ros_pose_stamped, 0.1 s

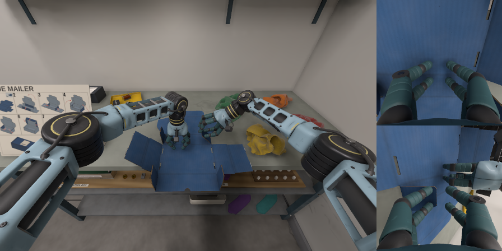R 615 -70 891, -2 74 -67, -1 67 74, 23, tips 19 -20 131, 19 20 131, -19 19 131, -19 -21 131. L 579 45 838, 0 0 -100, -1 100 0, 24, tips 19 20 131, 19 -20 131, -19 -20 131, -19 20 131. Base. Camera 137 -1 1329, 76 0 -65, 0 -100 0
right_pose: {position: {x: 0.6154, y: -0.0700, z: 0.8910}, orientation: {x: 0.008, y: -0.914, z: -0.405, w: 0.007}}
right_gripper: {position: 0.0233}
right_thumb: {thumb_x: 0.0186, thumb_y: -0.0199, thumb_z: 0.1311}
right_index: {index_x: 0.0186, index_y: 0.0196, index_z: 0.1311}
right_middle: {middle_x: -0.0186, middle_y: 0.0194, middle_z: 0.1307}
right_ring: {ring_x: -0.0186, ring_y: -0.0207, ring_z: 0.1312}
left_pose: {position: {x: 0.5787, y: 0.0446, z: 0.8377}, orientation: {x: -0.005, y: 1.000, z: -0.001, w: 0.000}}
left_gripper: {position: 0.0243}
left_thumb: {thumb_x: 0.0188, thumb_y: 0.0203, thumb_z: 0.1310}
left_index: {index_x: 0.0186, index_y: -0.0202, index_z: 0.1311}
left_middle: {middle_x: -0.0186, middle_y: -0.0198, middle_z: 0.1309}
left_ring: {ring_x: -0.0186, ring_y: 0.0201, ring_z: 0.1309}
base: {forward: 0.0000, left: 0.0000, turn_left: 0.000}

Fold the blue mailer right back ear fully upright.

right_pose: {position: {x: 0.6158, y: -0.0485, z: 0.8692}, orientation: {x: 0.007, y: -0.914, z: -0.406, w: 0.007}}
right_gripper: {position: 0.0234}
right_index: {index_x: 0.0186, index_y: 0.0201, index_z: 0.1307}
right_middle: {middle_x: -0.0186, middle_y: 0.0196, middle_z: 0.1305}
right_ring: {ring_x: -0.0186, ring_y: -0.0197, ring_z: 0.1305}
left_pose: {position: {x: 0.5787, y: 0.0452, z: 0.8313}, orientation: {x: -0.005, y: 1.000, z: 0.001, w: 0.001}}
left_gripper: {position: 0.0268}
left_thumb: {thumb_x: 0.0178, thumb_y: 0.0213, thumb_z: 0.1320}
left_index: {index_x: 0.0186, index_y: -0.0217, index_z: 0.1322}
left_middle: {middle_x: -0.0186, middle_y: -0.0204, middle_z: 0.1310}
left_ring: {ring_x: -0.0186, ring_y: 0.0195, ring_z: 0.1309}
base: {forward: 0.0001, left: -0.0001, turn_left: 0.000}
